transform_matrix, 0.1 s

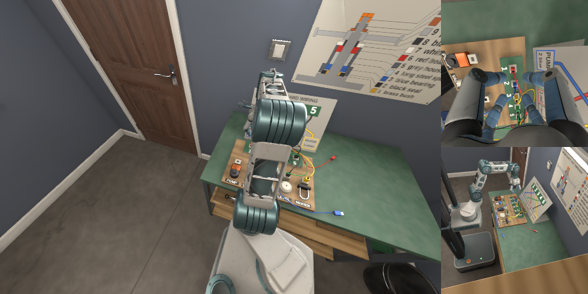R 561 191 169, 4 -2 -100, 64 -77 4, 50, tips 0 -34 158, 35 0 157, 0 35 158, -35 0 158. Base. Head 20 52. Camera 11 189 706, 58 21 -79, 33 -94 0
matrix: 0.770 0.637 0.042 0.561 0.638 -0.770 -0.020 0.191 0.019 0.042 -0.999 0.169; gripper: 0.050; thumb: 0.000 -0.034 0.158; index: 0.035 0.000 0.157; middle: 0.000 0.035 0.158; ring: -0.035 0.000 0.158
base: 0.000 0.000 0.000
head: 0.341 0.909

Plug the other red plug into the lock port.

matrix: 0.874 0.474 0.104 0.564 0.482 -0.872 -0.080 0.174 0.053 0.120 -0.991 0.204; gripper: 0.051; index: 0.035 0.000 0.158
